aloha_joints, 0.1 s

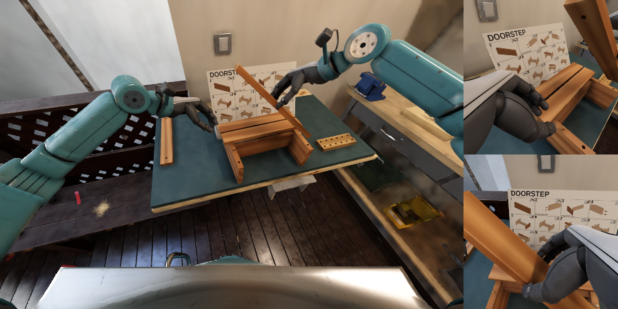R joints 84 46 -67 90 92 -66 54, 543 -140 308, -25 61 -75, 96 8 -25, 46, tips 15 16 124, 21 77 125, 4 78 126. L joints 57 39 -48 106 72 -62 58, 492 63 252, -22 -66 -71, -97 20 12, 22, tips 15 -28 124, 21 -65 125, 4 -65 125. Torso joints 405. Base. Head 0 52. Camera 115 0 580, 62 0 -78, 0 -100 0
[1.003, 0.688, -0.845, 1.852, 1.258, -1.082, 1.006, 0.23, 0.015, -0.028, 0.124, 0.021, -0.065, 0.125, 0.004, -0.065, 0.125, 1.458, 0.797, -1.170, 1.572, 1.604, -1.144, 0.943, 0.48, 0.015, 0.016, 0.124, 0.021, 0.077, 0.125, 0.004, 0.078, 0.126, 0.405, 0.000, 0.000, 0.000, -0.002, 0.899]

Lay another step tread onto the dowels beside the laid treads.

[1.081, 0.656, -0.900, 1.781, 1.265, -1.135, 0.765, 0.23, 0.015, -0.028, 0.124, 0.021, -0.066, 0.126, 0.004, -0.065, 0.125, 1.457, 0.818, -1.219, 1.694, 1.432, -1.105, 0.950, 0.32, 0.017, 0.045, 0.117, 0.020, 0.058, 0.121, 0.004, 0.066, 0.123, 0.405, 0.000, 0.000, 0.000, 0.000, 0.897]
